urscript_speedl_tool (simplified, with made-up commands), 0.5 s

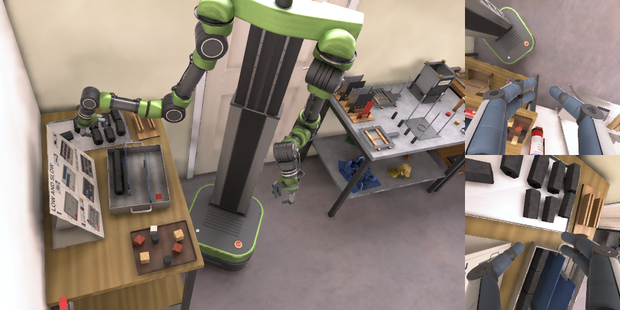R -433 1319 1193, 17 92 36, 70 -37 61, 58, tips 0 -38 145, 12 37 147, -12 36 146. L 396 1221 836, 0 100 0, 56 0 -83, 21, tips 0 20 146, 12 -18 146, -12 -19 147. Base. Camera 1484, 12 76 64, 99 -16 0

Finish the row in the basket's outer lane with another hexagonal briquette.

right: speedl(in_tool([0.082, -0.028, 0.107, -0.13, -0.15, 0.39]), a=5)
right: rq_move(145)
right: set_thumb([0.000, 0.003, 0.000])
right: set_index([0.000, -0.001, 0.000])
right: set_middle([0.000, 0.001, 0.001])
left: speedl(in_tool([0.000, -0.001, 0.000, 0.00, 0.00, 0.00]), a=5)
left: rq_move(213)
left: set_thumb([0.000, 0.000, 0.000])
left: set_index([0.000, 0.000, 0.000])
left: set_middle([0.000, 0.000, 0.000])
set_base([0.000, 0.000, 0.000])
